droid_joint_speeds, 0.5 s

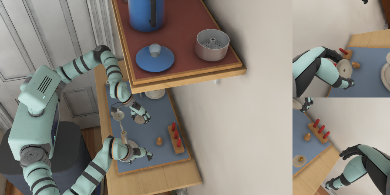R joints 110 86 -71 111 114 -84 65, 542 -238 234, 0 -1 -100, 97 23 0, 70, tips 13 -2 104, 20 80 106, 5 81 105. L joints 119 47 -77 98 104 -84 84, 552 -12 207, 1 1 -100, -92 38 -1, 51, tips 13 -8 104, 20 -70 105, 5 -72 105. Torso joints 167. Base. Camera 571 -737 1273, 1 63 -78, 100 -5 -3

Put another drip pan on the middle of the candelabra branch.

[0.00, 0.00, 0.00, 0.00, 0.00, 0.00, 0.00, 0.13, 0.000, 0.000, 0.000, 0.000, 0.000, 0.000, 0.000, 0.000, 0.000, 0.20, -0.14, 0.15, 0.13, 0.25, -0.03, -0.07, 0.40, 0.000, 0.000, 0.000, 0.000, 0.000, 0.000, 0.000, 0.000, 0.000, 0.000, 0.000, 0.000, 0.000]
